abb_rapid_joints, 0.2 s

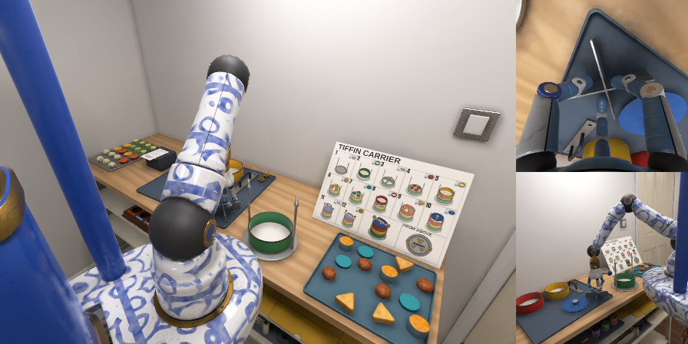R joints -34 47 22 103 -28 36 -38, 350 362 46, -1 -1 -100, -36 93 0, 31, tips 0 -24 147, 20 12 146, -20 12 146. Torso joints 580. Base. Camera -55 -352 648, 54 68 -50, 78 -63 0
MoveAbsJ [-34.4,47.4,22.0,103.1,-28.1,35.6,-37.9], vmax, fine, tool0;
g_MoveTo 31.5;
Set_thumb [0.0,-24.0,146.6];
Set_index [20.3,12.0,146.3];
Set_middle [-20.5,11.8,146.1];
Set_torso [580.3];
Set_base [0.0,0.0,0.0];

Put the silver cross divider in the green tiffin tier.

MoveAbsJ [-34.9,48.1,21.4,103.1,-28.8,34.6,-37.5], vmax, fine, tool0;
g_MoveTo 31.8;
Set_thumb [0.0,-24.2,146.4];
Set_index [20.7,12.1,146.2];
Set_middle [-20.8,11.8,146.2];
